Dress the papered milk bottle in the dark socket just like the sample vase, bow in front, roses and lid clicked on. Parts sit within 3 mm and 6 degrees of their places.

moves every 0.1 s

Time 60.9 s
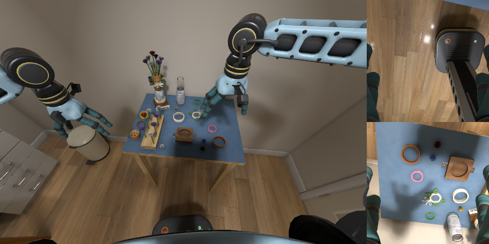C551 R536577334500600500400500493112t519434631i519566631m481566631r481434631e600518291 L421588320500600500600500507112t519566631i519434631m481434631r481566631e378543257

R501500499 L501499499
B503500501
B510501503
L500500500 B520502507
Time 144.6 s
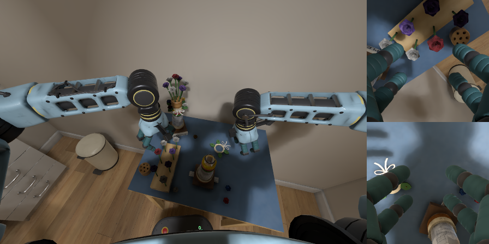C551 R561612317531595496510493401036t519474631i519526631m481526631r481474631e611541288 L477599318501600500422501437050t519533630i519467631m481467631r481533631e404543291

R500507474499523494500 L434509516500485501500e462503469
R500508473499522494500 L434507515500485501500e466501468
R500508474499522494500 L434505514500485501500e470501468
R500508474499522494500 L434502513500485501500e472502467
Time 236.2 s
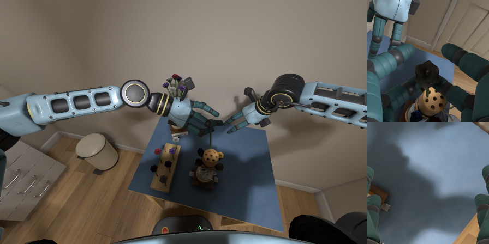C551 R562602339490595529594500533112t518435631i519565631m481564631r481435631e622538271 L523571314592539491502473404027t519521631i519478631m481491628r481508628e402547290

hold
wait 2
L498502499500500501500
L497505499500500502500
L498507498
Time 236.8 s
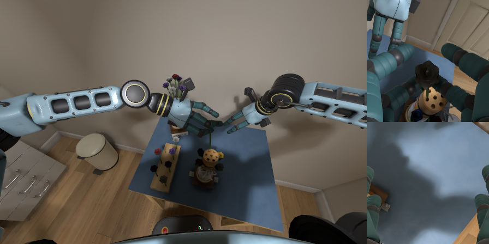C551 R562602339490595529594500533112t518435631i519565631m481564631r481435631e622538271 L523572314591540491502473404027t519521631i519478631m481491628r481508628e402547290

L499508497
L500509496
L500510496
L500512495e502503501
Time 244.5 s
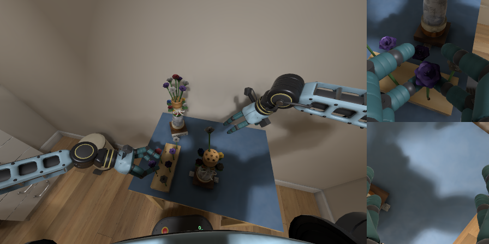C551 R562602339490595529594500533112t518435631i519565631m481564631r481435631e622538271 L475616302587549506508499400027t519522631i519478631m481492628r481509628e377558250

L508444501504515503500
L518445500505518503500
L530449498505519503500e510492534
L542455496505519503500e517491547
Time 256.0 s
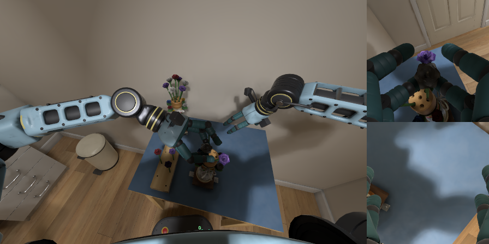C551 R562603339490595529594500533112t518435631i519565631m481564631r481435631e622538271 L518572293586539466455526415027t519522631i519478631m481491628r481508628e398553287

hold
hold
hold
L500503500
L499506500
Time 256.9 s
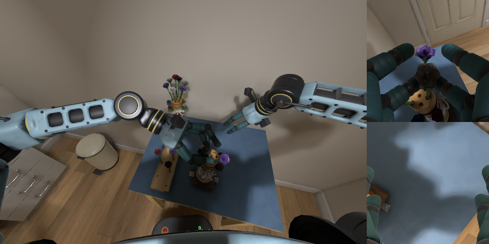C551 R562603339490595529594500533112t518435631i519565631m481564631r481435631e622538271 L518575293586539467455526415027t519522631i519478631m481491628r481508628e399555287

L502512501e502501502
L502512501e503503502
L501509501
hold
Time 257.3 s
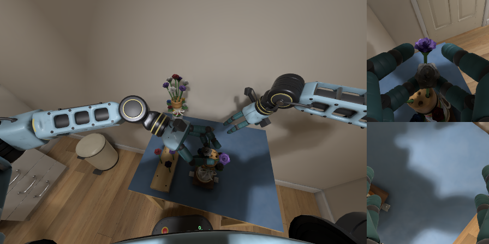C551 R562602339490595529594500533112t518435631i519565631m481564631r481435631e622538271 L519579294586539467455526415027t519522631i519478631m481491628r481508628e400556287

hold
hold
Lm500503499r500497499
Lm500501500r500499500
Lt500501500i500499500m500499500r500501500
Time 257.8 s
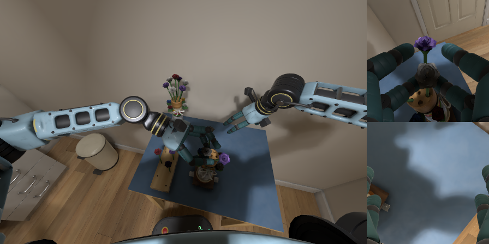C551 R562602339490595529594500533112t518435631i519565631m481564631r481435631e622538271 L519579294586539467455526415027t519522631i519478631m481491628r481509628e400556287

Lt500504500i500496500m500497500r500503500
Lt500503500i500497500m500496500r500504500
Li500499500
Lm500492502r500509502
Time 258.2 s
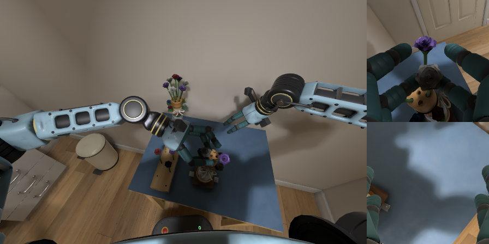C551 R562602339490595529594500533112t518435631i519565631m481564631r481435631e622538271 L519579294586539467455526415033t519525631i519476631m481487628r481513628e400556287

Lt500499500m500491502r500510502
Lm500491502r500509502
Lr500506501
Lm500496501
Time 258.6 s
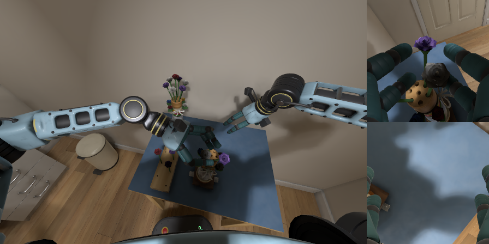C551 R562602339490595529594500533112t518435631i519565631m481564631r481435631e622538271 L519579294586539467455526415032t519524631i519476631m481478630r481523631e400556287

hold
hold
L490495502t500499500i500501500m500500501
L481490506
L475483508
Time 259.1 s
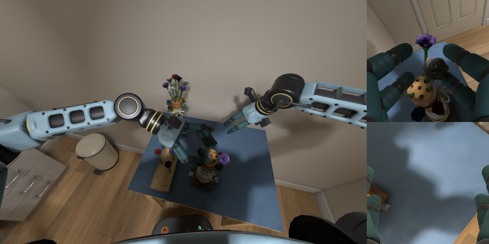C551 R562602339490595529594500533112t518435631i519565631m481564631r481435631e622538271 L515577296586539467455526415030t519523631i519477631m481477632r481523631e398556286

L476480508
L480483508500500500500
L484491510499500501500
L486507516498498502500
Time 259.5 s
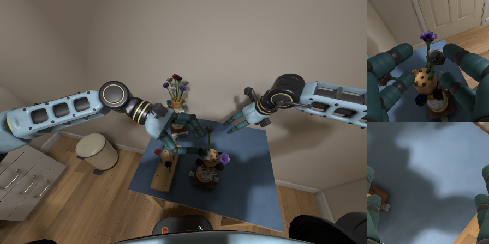C551 R562602339490595529594500533112t518435631i519565631m481564631r481435631e622538271 L509572299586539467455526414030t519523631i519477631m481477632r481523631e394554282

L485523524496497503500e500505499
L482537531495496504500
L480544535494495505500
L479546537494494506500
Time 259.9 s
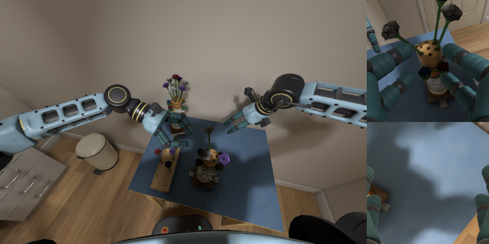C551 R562602339490595529594500533112t518435631i519565631m481564631r481435631e622538271 L502585311585541468458518411030t519523631i519477631m481477632r481523631e394558282

L479547537494494506500
L479546537495495506500
L479546537494495505500e514512509
L479546538494494505500
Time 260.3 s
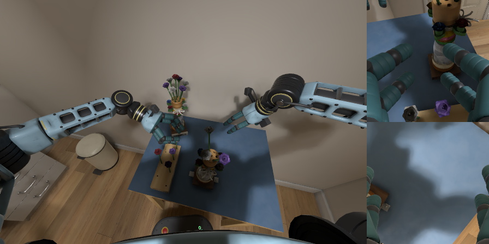C551 R562602339490595529594500533112t518435631i519565631m481564631r481435631e622538271 L495602324585544470463508407030t519523631i519477631m481477632r481523631e398563284

L479545537494494505500
L482539531495495505500
L486530523497496504500
L492517513
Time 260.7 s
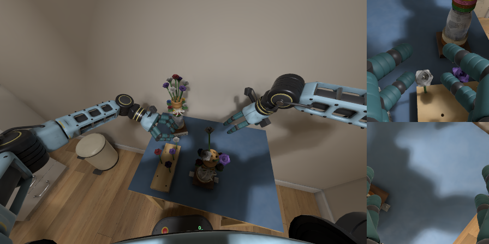C551 R562602338490595529594500533112t518435631i519565631m481564631r481435631e622538270 L489615335584546472468501405030t519523631i519477631m481477632r481523631e404568287

L497507505
L499501500500499501500
hold
hold
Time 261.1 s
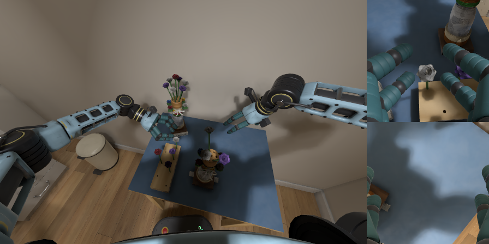C551 R562602338490595529594500533112t518435631i519565631m481564631r481435631e622538271 L489616336584547473469500405030t519523631i519477631m481477632r481523631e405568288

L502514500t500499500m500502499
L504528499499500501500t500496499i500506499m500507498r500495499
L508533498t500499500i500502500m500501500r500498501e517513505
L510528496
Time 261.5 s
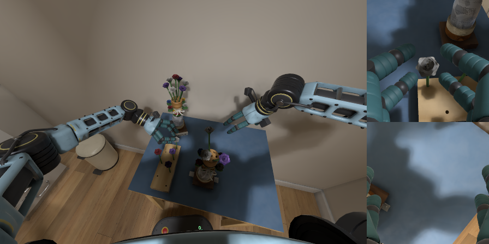C551 R562602338490595529594500533112t518435631i519565631m481564631r481435631e622538270 L490625336584547472469499405025t519521631i519480631m481480631r481521631e409572288

L514519495
L514513494m500499500
L510507495i500499500
hold
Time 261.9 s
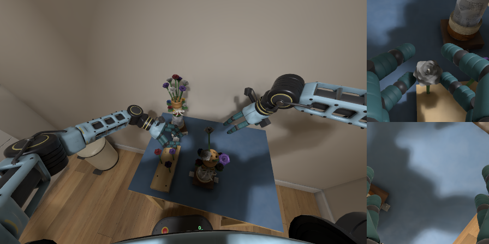C551 R562602338490595529594500533112t518435631i519565631m481564631r481435631e622538271 L495629335583547472469499405026t519521631i519479631m481479631r481521632e412574289

hold
L500499499
hold
Lm500502501r500497500
Lm500506499r500494499
hold
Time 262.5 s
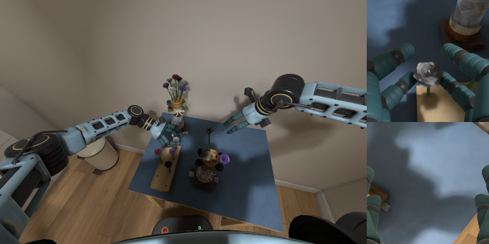C551 R562602338490595529594500533112t518435631i519565631m481564631r481435631e622538271 L495629335583548472469499405027t519521631i519478631m481482631r481518631e412575289

Lm500506498r500494498
Lm500506498r500494498
Lm500505498r500495498
Lm500505498r500495498
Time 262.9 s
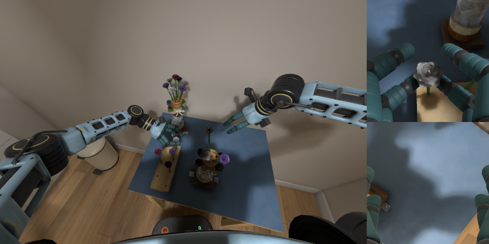C551 R562602338490595529594500533112t518435631i519565631m481564631r481435631e622538271 L495629335583548472469499405027t519521631i519478631m481488629r481512629e412574289

Lm500505498r500495498
Lm500505498r500495498
Lm500505498r500495498
Lm500505498r500495498
hold
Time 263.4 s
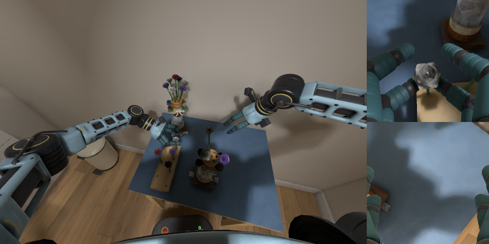C551 R562602338490595529594500533112t518435631i519565631m481564631r481435631e622538271 L495629335583548472469499405027t519521631i519478631m481491628r481509628e412574289

hold
L499487499
L500474499
L502461497500501500500
L506456493500502501500e490478504
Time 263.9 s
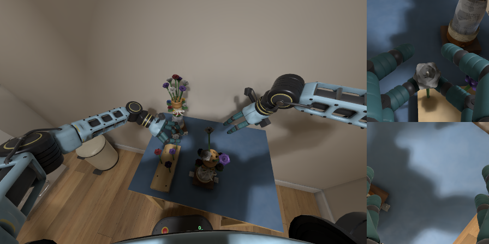C551 R562602338490595529594500533112t518435631i519565631m481564631r481435631e622538270 L495622335583548472469499405027t519521631i519478631m481491628r481509628e409571289

L511448490500504502500e493474506
L515443486500505503500e496471508
L517439484500506503500e499470508
L518439483500506503500e502471508
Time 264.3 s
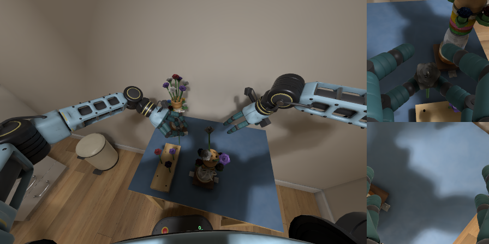C551 R562602338490595529594500533112t518435631i519565631m481564631r481435631e622538270 L500603331580551468464498407027t519521631i519478631m481491628r481509628e407561291

L518438484499506503500e507470510
L518438483499507503500e510470510
L518438483499507503500e511469509
L518439483500506503500e514470509
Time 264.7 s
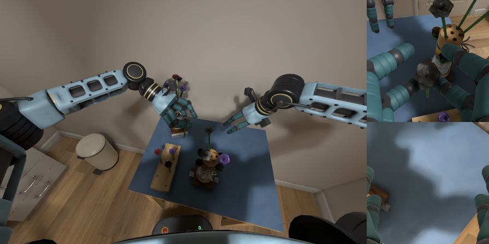C551 R562602338490595529594500533112t518435631i519565631m481564631r481435631e622538271 L507581325575554462457496410027t519521631i519478631m481491628r481508628e409550294

L518439483500506503500e517475509
L518439483500506503500e520479509
L518438483500506503500e523479509
L518439484500506503500e527481509
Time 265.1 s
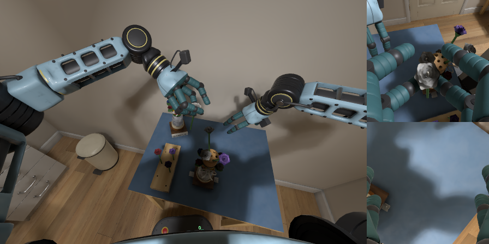C551 R562602338490595529594500533112t518435631i519565631m481564631r481435631e622538271 L513559319570557457451494413027t519521631i519478631m481491628r481508628e415541297

L518440484499506503500
L518443483499506502500e533480508
L519452482500505502500e531484506
L521466480500505502500
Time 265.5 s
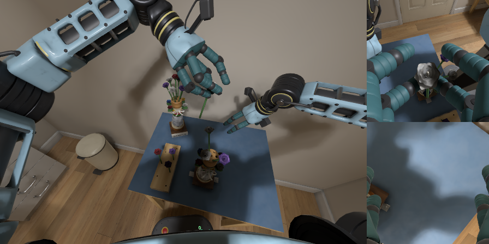C551 R562602338490595529594500533112t518435631i519565631m481564631r481435631e622538270 L520539314564560452445491417027t519521631i519478631m481491628r481508628e426533299

L524484478500504502500
L526499476500504502500
L524517478500504502500
L519533482500504502500
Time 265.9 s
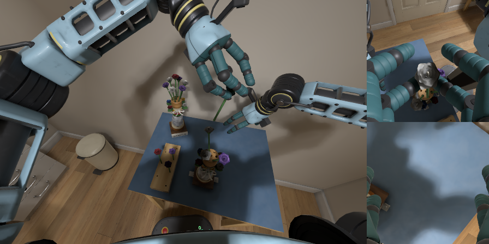C551 R561602339490595529594500533112t518435631i519565631m481564631r481435631e622538271 L529537306559562448441490420027t519521631i519478631m481491628r481508628e433532301

L515548486500505503500e508517504
L513556487501505503500
L513560487501506503500
L513560487501506503500
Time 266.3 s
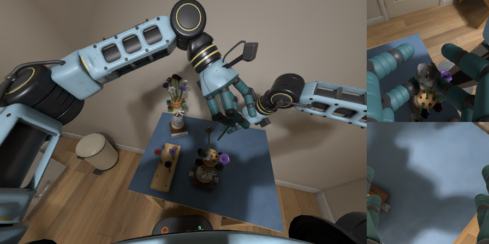C551 R561602339490595529594500533112t518435631i519565631m481564631r481435631e622538271 L534556302554564445436488424027t519521631i519478631m481491628r481508628e437539302

L511551489501505503500
L508539491501504502500
L504523494
hold
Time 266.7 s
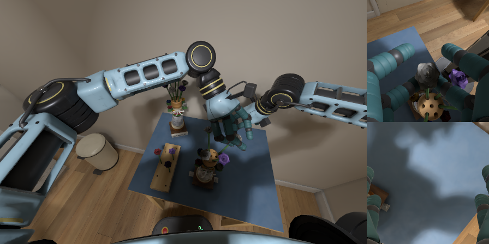C551 R561602338490595529594500533112t518435631i519565631m481564631r481435631e622538271 L538571299549566442433486427027t519521631i519478631m481491628r481508628e440546303

hold
hold
hold
L498502500
L497506500
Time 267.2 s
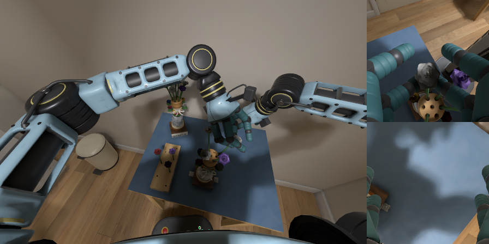C551 R561602339490595529594500533112t518435631i519565631m481564631r481435631e622538271 L538572299549566443433486427027t519521631i519478631m481491628r481508628e440546303

L496508500e498502501
L496508500e498500500
L496508499e498501500
L496509499
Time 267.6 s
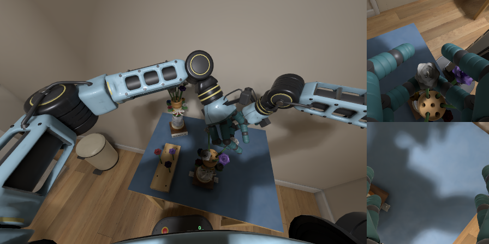C551 R561602339490595529594500533112t518435631i519565631m481564631r481435631e622538271 L537576299549566443433486427027t519521631i519478631m481491628r481508628e439547303

L496511499
L495511500
L496508500
L497504499
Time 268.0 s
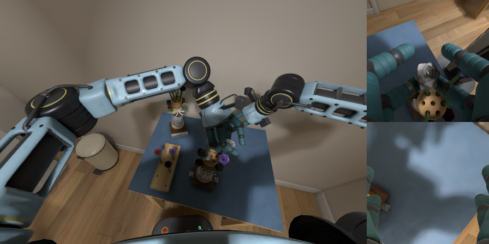C551 R561602338490595529594500533112t518435631i519565631m481564631r481435631e622538271 L536579299549566443433486427027t519521631i519478631m481491628r481508628e438549303

hold
hold
hold
hold
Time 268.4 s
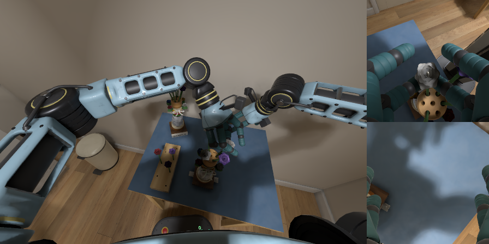C551 R561602339490595529594500533112t518435631i519565631m481564631r481435631e622538271 L536579299549566443433486427027t519521631i519478631m481491628r481508628e438549303

hold
Lm500502499r500498499
Lm500499500r500501500
Lt500503500i500497500m500497500r500503500
Lm500496500r500504500
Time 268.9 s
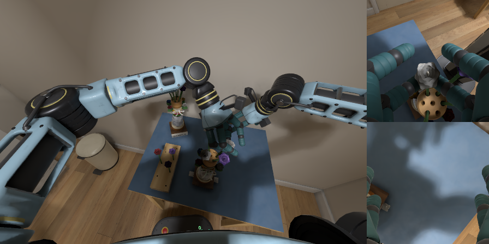C551 R561602339490595529594500533112t518435631i519565631m481564631r481435631e622538271 L536579299549566443433486427028t519522631i519478631m481490628r481510628e438549303

Lt500502500i500499500
Lm500492502r500509502
Lm500491502r500509502
Lm500491503r500509503
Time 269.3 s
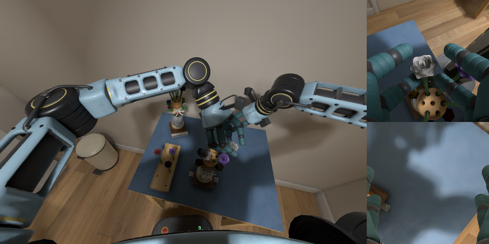C551 R561602339490595529594500533112t518435631i519565631m481564631r481435631e622538271 L536579299549566443433486427031t519524631i519476631m481483629r481517629e438549303

Lm500494502
Lm500496501r500504501
hold
hold
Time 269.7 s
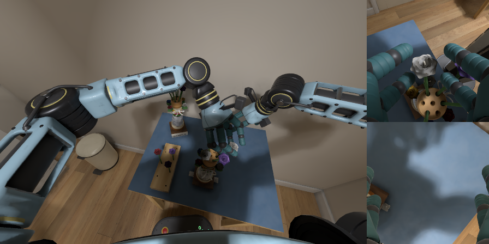C551 R561602339490595529594500533112t518435631i519565631m481564631r481435631e622538271 L536579299549566443433486427031t519524631i519477631m481477631r481523631e438549303

hold
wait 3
L493492505
L488485511
L485476515
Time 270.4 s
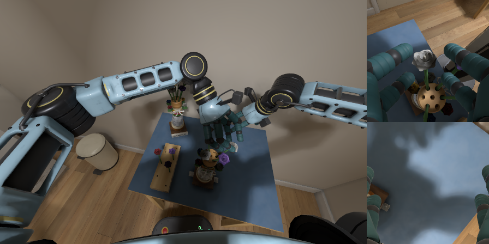C551 R561602339490595529594500533112t518435631i519565631m481564631r481435631e622538271 L533576302549566443433486427031t519524631i519477631m481477631r481523631e437548303

L485472514
L485476514501499501500
L482483515502497502500
L473495521504494505500
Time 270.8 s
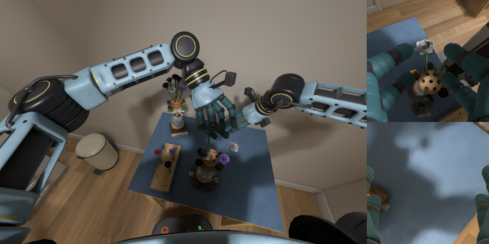C551 R561602338490595529594500533112t518435631i519565631m481564631r481435631e622538271 L528569308549567445435486426031t519524631i519477631m481477631r481523631e435545302

L463503525506492507500e474490495
L452511522508490508500e463490492
L444516516508489510500e456491488
L440520511508488511500
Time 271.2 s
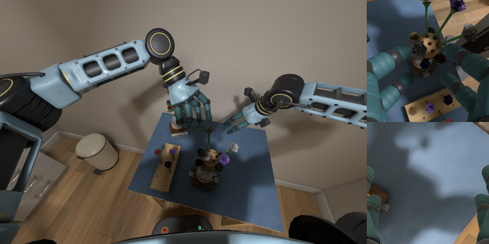C551 R561602338490595529594500533112t518435631i519565631m481564631r481435631e622538270 L511573316548577457446487417031t519524631i519477631m481477631r481523631e422541299

L439521509508488511500
L439521508508489511500
L439522508507489511500
L439522508507489512500e461498474
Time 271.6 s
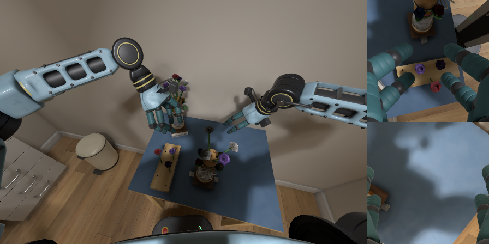C551 R562602339490595529594500533112t518435631i519565631m481564631r481435631e622538270 L490581320543586472460490409031t519524631i519477631m481477631r481523631e406541292

L439522508507488512500e465495473
L439521508508488512500
L439521507507488512500
L439521507506488512500
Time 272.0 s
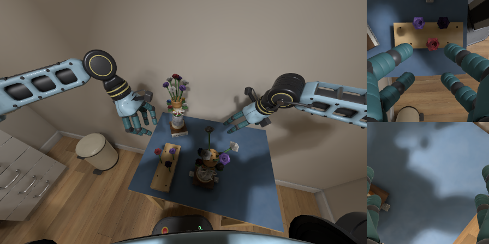C551 R562602339490595529594500533112t518435631i519565631m481564631r481435631e622538271 L468589323534593486476494403031t519524631i519477631m481477631r481523631e393540282

L439521507505488513500
L438520508505488513500
L438519507504489514500
L438519507504488514500e486502479
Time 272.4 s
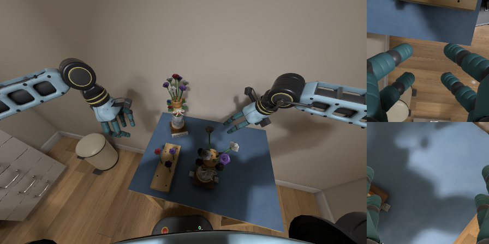C551 R562602339490595529594500533112t518435631i519565631m481564631r481435631e622538271 L446596326520598495491497400031t519524631i519477631m481477631r481523631e385542272

L441519506503489513500e488499480
L450516505503490511500e491499484
L461512504502492509500e494501489
L477506503e497503495
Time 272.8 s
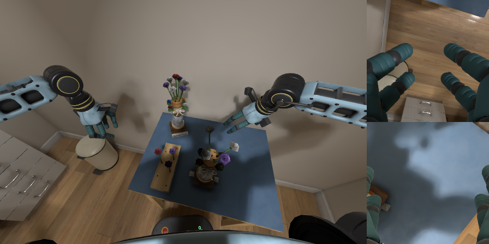C551 R562602339490595529594500533112t518435631i519565631m481564631r481435631e623538271 L429601329509600500503500400031t519524631i519477631m481477631r481523631e382542265

L489503501
hold
hold
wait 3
L502500499
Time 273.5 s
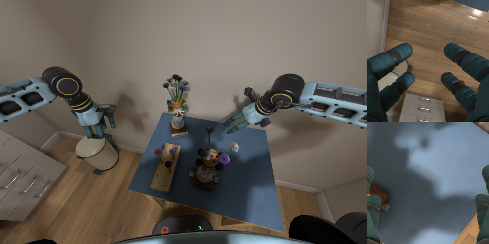C551 R562602339490595529594500533112t518435631i519565631m481564631r481435631e622538271 L427602329507600500504500400031t519524631i519477631m481477631r481523631e381543265

hold
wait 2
L500499499
hold
B500500501
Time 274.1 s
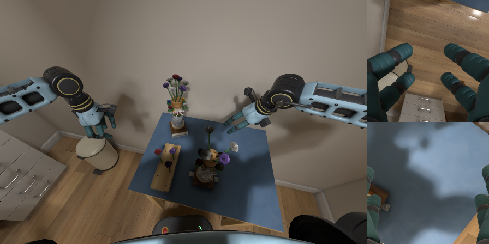C551 R562602339490595529594500533112t518435631i519565631m481564631r481435631e622538271 L428602329507600500504500400031t519524631i519477631m481477631r481523631e381543265

B497496510
B493490526
B488482543
B485476556
